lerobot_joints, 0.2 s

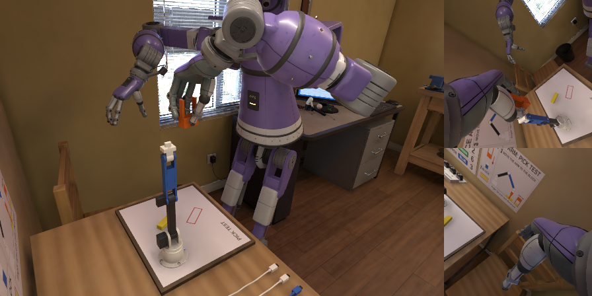R joints 118 79 -116 135 -130 62 -113, 400 -261 242, 0 0 -100, 100 0 0, 96, tips 15 -12 123, 21 106 124, 4 106 125, -13 107 122. L joints 93 48 -58 92 107 -81 -60, 493 147 377, 27 -5 -96, 15 99 -1, 15, tips 15 -31 124, 21 -61 125, 4 -60 125, -12 -55 122. Torso joints 516. Base. Camera 863 564 574, -68 -59 -44, -67 74 4
{"right_j1.pos": 117.8, "right_j2.pos": 78.6, "right_j3.pos": -115.6, "right_j4.pos": 134.5, "right_j5.pos": -130.0, "right_j6.pos": 62.0, "right_j7.pos": -112.7, "right_grip.pos": 100, "right_thumb_x.pos": 15.0, "right_thumb_y.pos": -12.0, "right_thumb_z.pos": 123.1, "right_index_x.pos": 21.1, "right_index_y.pos": 105.7, "right_index_z.pos": 124.2, "right_middle_x.pos": 4.0, "right_middle_y.pos": 106.3, "right_middle_z.pos": 125.3, "right_ring_x.pos": -12.5, "right_ring_y.pos": 106.7, "right_ring_z.pos": 121.6, "left_j1.pos": 92.7, "left_j2.pos": 48.1, "left_j3.pos": -58.4, "left_j4.pos": 92.1, "left_j5.pos": 107.2, "left_j6.pos": -81.1, "left_j7.pos": -60.0, "left_grip.pos": 15, "left_thumb_x.pos": 15.5, "left_thumb_y.pos": -30.6, "left_thumb_z.pos": 124.0, "left_index_x.pos": 20.9, "left_index_y.pos": -61.0, "left_index_z.pos": 125.2, "left_middle_x.pos": 4.3, "left_middle_y.pos": -59.8, "left_middle_z.pos": 125.5, "left_ring_x.pos": -12.4, "left_ring_y.pos": -55.1, "left_ring_z.pos": 121.8, "t1.pos": 516.3, "forward.pos": 0.0, "left.pos": 0.0, "turn_left.pos": 0.0}

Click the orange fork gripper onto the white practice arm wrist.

{"right_j1.pos": 117.9, "right_j2.pos": 78.7, "right_j3.pos": -115.6, "right_j4.pos": 134.6, "right_j5.pos": -130.0, "right_j6.pos": 62.0, "right_j7.pos": -112.7, "right_grip.pos": 100, "right_thumb_x.pos": 14.9, "right_thumb_y.pos": -12.0, "right_thumb_z.pos": 123.1, "right_index_x.pos": 21.1, "right_index_y.pos": 105.6, "right_index_z.pos": 124.2, "right_middle_x.pos": 3.9, "right_middle_y.pos": 106.3, "right_middle_z.pos": 125.3, "right_ring_x.pos": -12.6, "right_ring_y.pos": 106.7, "right_ring_z.pos": 121.6, "left_j1.pos": 94.5, "left_j2.pos": 41.3, "left_j3.pos": -59.1, "left_j4.pos": 80.4, "left_j5.pos": 106.1, "left_j6.pos": -84.3, "left_j7.pos": -66.6, "left_grip.pos": 0, "left_thumb_x.pos": 16.9, "left_thumb_y.pos": -46.5, "left_thumb_z.pos": 119.3, "left_index_x.pos": 20.1, "left_index_y.pos": -52.0, "left_index_z.pos": 121.7, "left_middle_x.pos": 3.9, "left_middle_y.pos": -53.2, "left_middle_z.pos": 122.7, "left_ring_x.pos": -12.4, "left_ring_y.pos": -55.7, "left_ring_z.pos": 121.8, "t1.pos": 516.2, "forward.pos": 0.0, "left.pos": 0.0, "turn_left.pos": 0.0}
